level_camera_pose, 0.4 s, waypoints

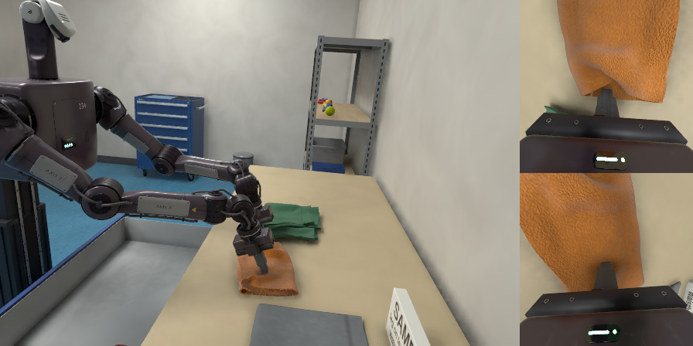R 49 588 938, 38 93 2, 92 -37 -14, 0. L 52 594 1113, 36 92 -13, -92 37 14, 0. Base. Camera 1417, 2 29 96, 100 -6 0
R512647485538593502592463486000 L513648528536592487408537514000 B500500500

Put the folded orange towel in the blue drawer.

R513648484 L514650528536592487408537514000
